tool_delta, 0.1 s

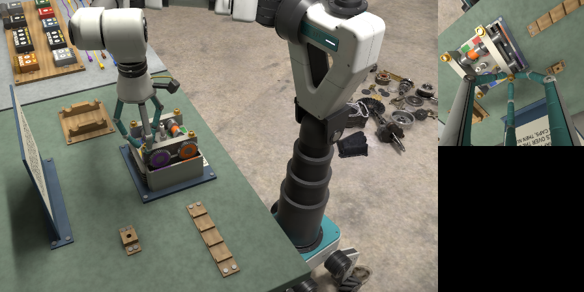R -173 644 709, 0 100 0, -58 0 -81, 21, tips 0 -17 199, 15 9 199, -15 8 200. Camera 777, 0 68 74, 100 0 0

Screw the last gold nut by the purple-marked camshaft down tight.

R500499500500500502497t500502500i498499500m503499500
